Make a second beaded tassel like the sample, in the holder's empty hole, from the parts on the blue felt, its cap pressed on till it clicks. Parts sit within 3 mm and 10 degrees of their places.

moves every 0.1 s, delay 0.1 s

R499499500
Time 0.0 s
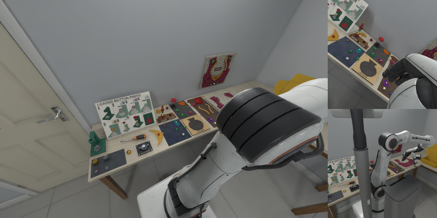C541 R613607343499600500455500589136t521485675i530648677m506649678r482650673l460647646e536532283

hold
R499500500i501500500m501500500r500485502l500497502
Ri503500500m502500500r501441491l502469509
Rm503500500r502416458l509424494
Ri503501500r503429424l511414454
Rr501467434l507445436
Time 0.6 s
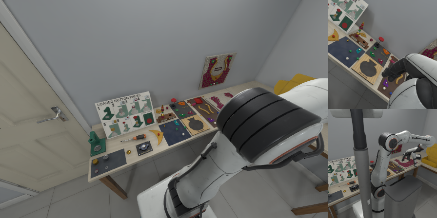C541 R613607343499600500455500589136t521485675i533649677m508649678r484562630l468570638e536532283

Rr501494465l501486451
Rl500502478
Ri500499500r501501497l501501492
Rt500506502i500494501m500494500l501500495
Rt500511502i500489501m500488500
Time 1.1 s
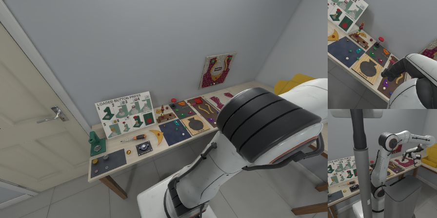C541 R613607343499600500455500589136t521485675i534642679m509648678r486557594l470555586e536532283

Rt500511501i500493499m500488500
Rt500511500i500496498m500488500
Rt500509499i500494498m500488500
Rt500511500i500489500m500488500
Rt500512500i500488500m500488500
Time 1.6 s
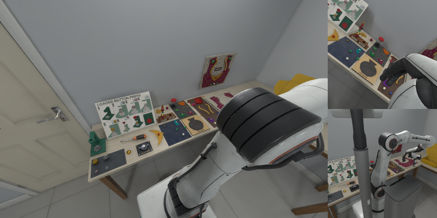C541 R613607343499600500455500589103t522504677i533629678m509627678r486557594l469555585e536532283

Rt500512500i500487500m500488500
Rt500510500i500488500m500488500
Rt500510500i500488500m500488500
Rt500510500i500488500m500488500
Rt500510500i500488500m500488500
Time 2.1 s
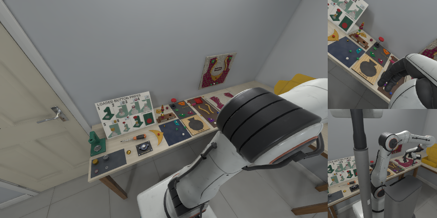C541 R613607343499600500455500589067t522521677i533609678m509608678r486557594l469555585e536532283

Rt500509500i500488500m500488500
Rt500510500i500488500m500489500
Rt500510500i500495500m500495500
Rt500510500i500495500m500496500
Rt500503499i500497499m500497499
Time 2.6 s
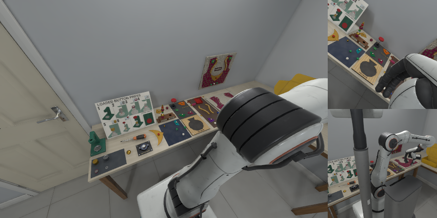C541 R613607343499600500455500589038t522535677i534595678m509595678r486557594l469555585e536532283

Rt501513496i499490498m500491497r500500497l501501497
Rt500503500i500499500m501500500r500500501l501500500
Rt500507499i500498500m500498500r500500499l501500499
Rt499495502i501504501m500504502r500500502l500499502
Rt499497501l500500501
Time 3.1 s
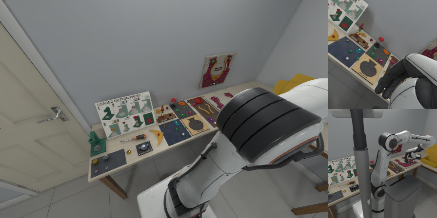C541 R613607343499600500455500589026t522543675i533590677m509590677r486557593l470556584e536532283

hold
hold
Ri500501500
hold
R498499500
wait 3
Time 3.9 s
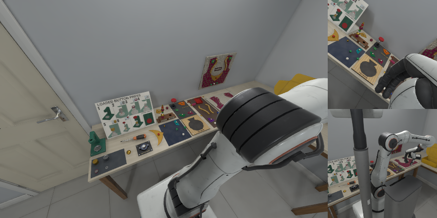C541 R613607343499600500455500589032t521539677i534593678m509592678r486557594l470556585e536532283

B500497500
B500490500
B500480500
B499470500
B499461500
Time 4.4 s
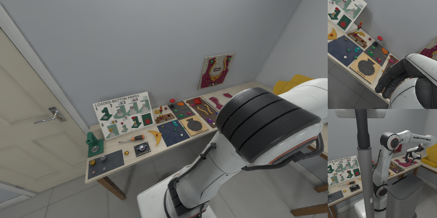C541 R613606343500600500455500589032t521539677i534593678m509592678r486557594l470556585e536532283

B499452500
B499446500
B499440500
B499436500
B499434501
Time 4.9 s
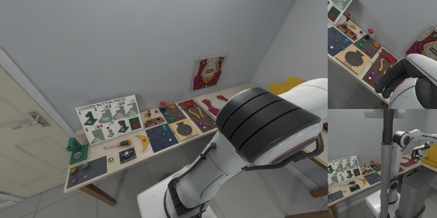C541 R613607343499600500455500589032t521539677i534593678m509592678r486557594l470556585e536532283

B499433501
B498433500
B498435500
B499438500
B499444500
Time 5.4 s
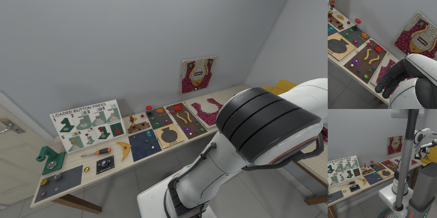C541 R613607343499600500455500589032t521539677i534593678m509592678r486557594l470556585e535532283

B499450500
B499457500
B500464500
B500473500
R498499500 B500484500
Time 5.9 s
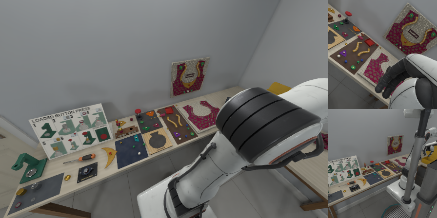C541 R612607343499600500455500589032t521539677i534593678m509592678r486557594l470556585e535532282

B500494500
hold
hold
hold
hold
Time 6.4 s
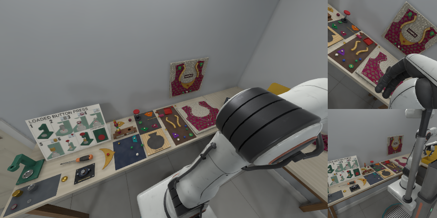C541 R613606343499600500455500589032t521539677i534593678m509592678r486557594l470556585e536532283

R499501500
R499505500e500505500
R499511500e500512500
R499516500e500518500
R498521500e500520500
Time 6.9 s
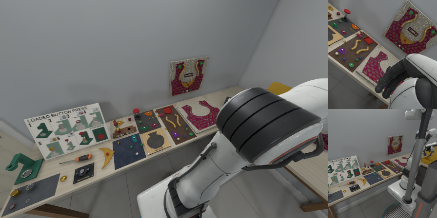C541 R613607343499600500455500589032t521539677i534593678m509592678r486557594l470556585e536532283

R498525500e500520500
R499523500e500520500
R499521500e500521500
R499519500e500521500
R499520500e500521500
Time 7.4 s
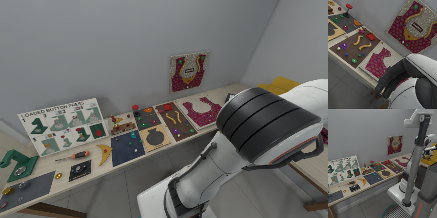C541 R612608343499600500455500589032t521539677i534593678m509592678r486557594l470556585e536532283

R499520500e500521500
R499520500e500521500
R499519500e500520500
R499519500e500520500
R499519500e500520500
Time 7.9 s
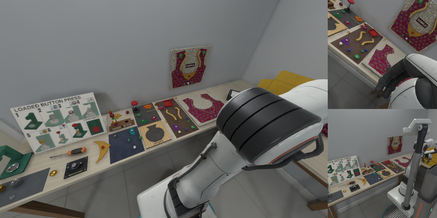C541 R613608343499600500455500589032t521539677i534593678m509592678r486557594l470556585e536532283

R499520500e500520500
R499519500e500520500
R499519500e500521500
R499519500e500521500
R499517500e499520500
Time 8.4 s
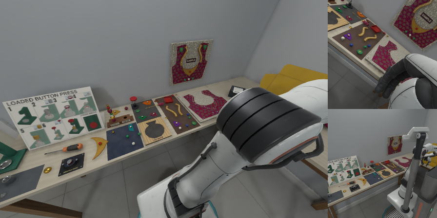C541 R613608343499600500455500589032t521539677i534593678m509592678r486557594l470556585e536532283

R499512500e499519500
R499506500e499511500
R499501500
hold
hold
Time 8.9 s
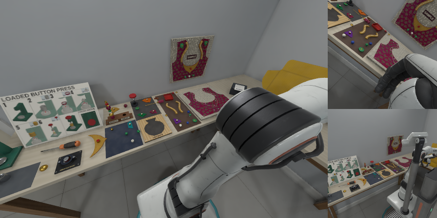C541 R613606343499600500455500589032t521539677i534593678m509592678r486557594l470556585e536532283

hold
R497500501
R488501509
R478503518
R468504526501501500500
R463504531
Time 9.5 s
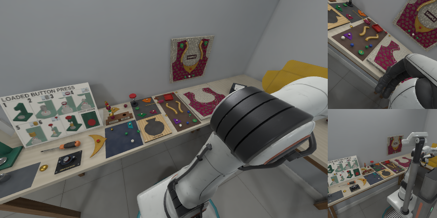C541 R604608351499600500455500589032t521539677i534593678m509592678r486557594l470556585e530531282

R460503533502501500500
R459504533
R459504533502501501500
R460504533502501501500
R460504534503501501500
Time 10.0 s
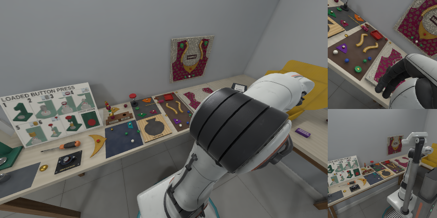C541 R582610369498600500457499590032t521539677i534593678m509592678r486557594l470556585e522530279

R460504534
R459504533503501501500
R460504533
R459504534503501500500
R460504533503501500500
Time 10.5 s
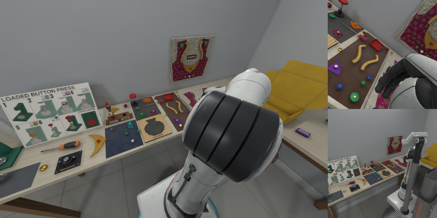C541 R561613387498600503458497591032t521539677i534593678m509593678r486557594l470556585e519530277

R459504533503501501500
R459505534
R460505534503501501500
R459504534
R460503533503501501500
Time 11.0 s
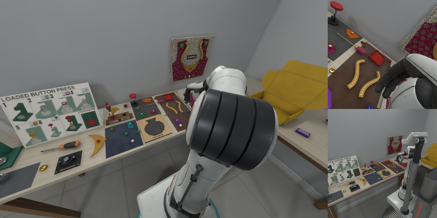C541 R539616406498600504460495591032t521539677i534593678m509593678r486557594l470556585e520530282

R460504533503502501500
R460504533
R460504533503501501500
R459504534
R460504534503501501500
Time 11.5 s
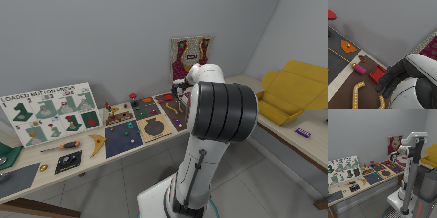C541 R517619424497600506462493592032t521539677i534593678m509593678r486557594l470556585e521531293

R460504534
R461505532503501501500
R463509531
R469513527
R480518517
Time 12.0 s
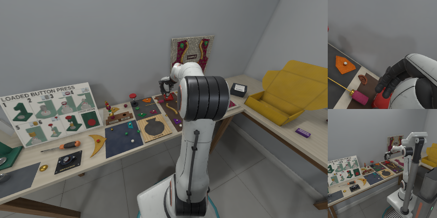C541 R497624441497600508463492592032t521540677i534593678m509593678r486557594l470556585e518535308

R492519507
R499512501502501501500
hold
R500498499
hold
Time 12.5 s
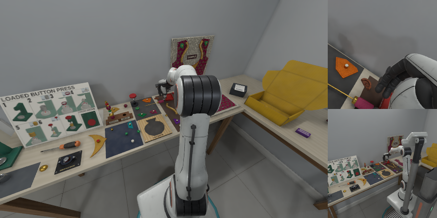C541 R495629443496599509464490593032t521540677i534593678m509593678r486557594l470556585e517536310

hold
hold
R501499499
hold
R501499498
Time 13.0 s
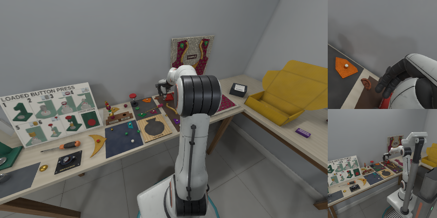C541 R495629443496599510464490593032t521540677i534593678m509593678r486557594l470556585e517536310

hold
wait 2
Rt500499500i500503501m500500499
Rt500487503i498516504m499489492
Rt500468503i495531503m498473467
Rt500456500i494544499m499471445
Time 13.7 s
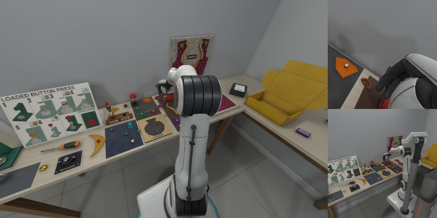C541 R495629443496599510464490593047t521526679i532610682m508578666r486557594l470556585e517536310

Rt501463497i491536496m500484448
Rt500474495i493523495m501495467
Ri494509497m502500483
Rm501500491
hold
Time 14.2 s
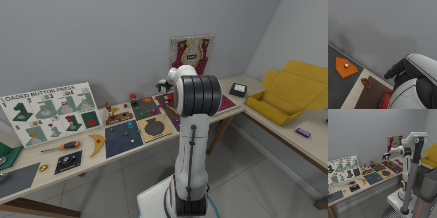C541 R495629443496599510464490593099t521485675i522648676m509562607r486557594l470556585e517536310

Rm500500498
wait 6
R500498498t500508502i500498501
R500498496t500514502i500493502
R500498495t500517502i500489502
R500499496t500512500i500488501
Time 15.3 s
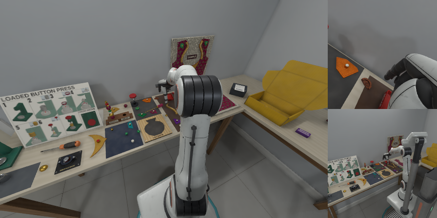C541 R495629442496599510464490593083t521497677i521641678m509562606r486557594l470556585e517536309

R499499496499500500500t500510500i500489500
R499499496t500510499i500490499
R500498496t500512500i500490500
R500498495t500511500i500489500
R500498495499500499500t501510498i500487500
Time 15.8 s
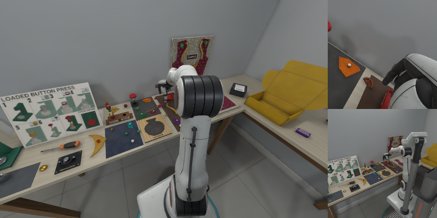C541 R495628440496600509464491593057t521515677i521623678m509562606r486557594l470556585e517535307

R499498496t500509493i500489497
R499499496t500510486i500488488
R500499495t500507487i502488480
R500499496i502489483
R500498496t502506491i502491491
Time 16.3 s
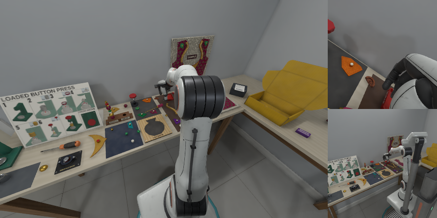C541 R494628438497600508464492593032t522528662i523601659m509562606r486557594l470556585e517535306

R500498496t502509493i500497498
R500498496499501500500t501505494i500497499
R500499495
R499499495
R499499495t500501500i500499500
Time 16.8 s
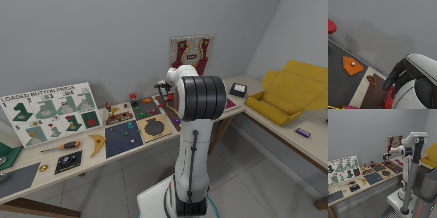C541 R494628436497600507465493593023t523535654i524596656m509562605r486557594l470556585e517534304

R500500495t500503500
R500500495499500499500i500498500m500500499r500500499l500500499
R500500495t501505499i501496498m500500496r500500497l500500497
R499500495t501500500i500499499m500501500r500500499l501500500
R499500494499500500500t501500500i500501500m500500502r500500501l501500501
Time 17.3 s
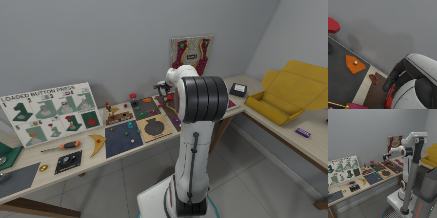C541 R494628434498600506465494593017t524539654i524593655m509562603r486557592l470556583e517534303

R499500495t500499501
R500500495m500500501
hold
hold
R500499499
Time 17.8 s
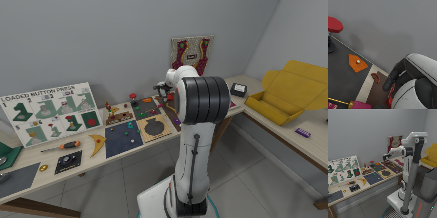C541 R493629432498600505465494593020t524538655i524595656m509562605r486557594l470556585e517533302

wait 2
R500499498
R500500496499500500500
R499500495
R499500494
R499500494500501500500
R500500495
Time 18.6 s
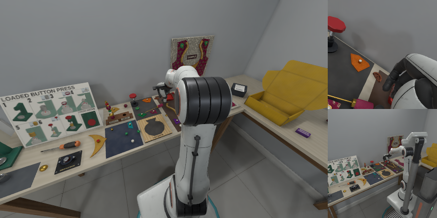C541 R493629430498600504465495594020t524538655i524595656m509562605r486557594l470556585e517533300

R500500495499500499500
R500500495
R499500496
R500501498
R500501499
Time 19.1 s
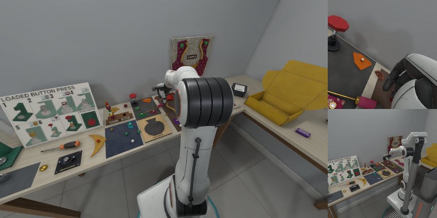C541 R493630428499600504465496594020t524538655i524595656m509562605r486557594l470556585e517533299

R501502499
R500502499
R500502499
R500501499
R501501499
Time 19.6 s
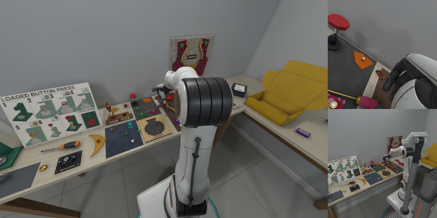C541 R493631428499600503465497594020t524538655i524595656m509562605r486557594l470556585e517533299

R501502499
R501502499
R500502499
R500501499
R500501499
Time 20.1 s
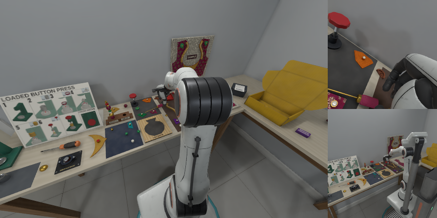C541 R493632428499600503465497594020t524538655i524595656m509562605r486557594l470556585e517533300

R500502499
R500502499
R500501500
R501501500
R501502499
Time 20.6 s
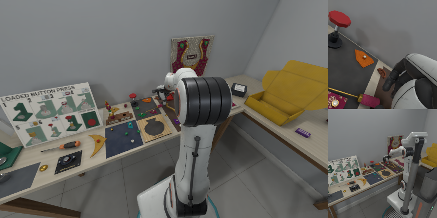C541 R493634428499600503465497594020t524538655i524595656m509562605r486557594l470556585e516533300

R500501499
hold
hold
hold
R498501498502498494500
R495502497505496487500
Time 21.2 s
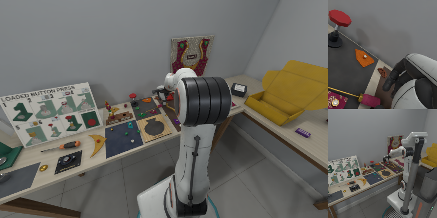C541 R493634428502600504464497593020t524538655i524595656m509562605r486557594l470556585e516533300

R492502497507495484500
R493503497507494484500
R493503497507494485500
R494503497507495486500
R495502497507496487500
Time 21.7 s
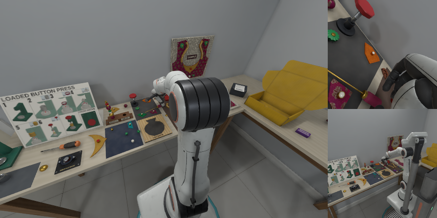C541 R490636427529594519454497589020t524538655i524596656m509562605r486557594l470556585e513532296

R496503497506496488500
R496503497506496489500
R496503497507496489500
R496503497507496489500
R496504498507496489500
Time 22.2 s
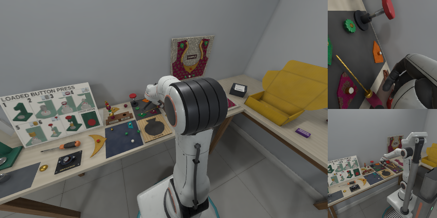C541 R489637427547582533447497585020t524538655i524596656m509562605r486557594l470556585e511532295

R497508498506496491500
R498512499505497493500
R499514499503498496500
R500514499
R501509499
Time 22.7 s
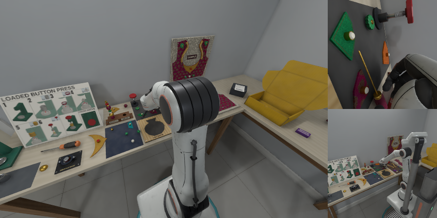C541 R488644427553574541442497582020t524538655i524596656m509562605r486557594l470556585e509533298

Rt500503500i500498500
Rt500505500i500495500
Rt501505500
Ri501495500
Ri501495500
